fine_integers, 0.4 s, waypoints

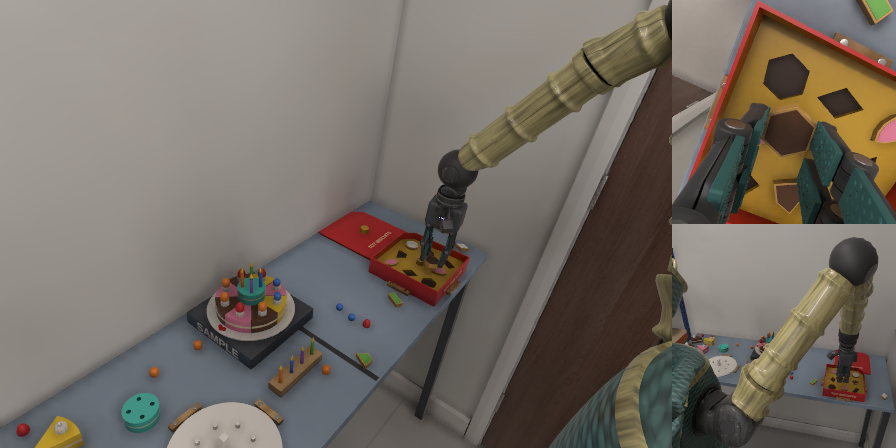R 576 -493 85, 0 -1 -100, 98 21 0, 33. Base. Camera 224 387 714, 51 -67 -53, -75 -65 10
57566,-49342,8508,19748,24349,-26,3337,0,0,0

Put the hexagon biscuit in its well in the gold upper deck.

55817,-46480,7106,19542,24629,6,17,2,7,2
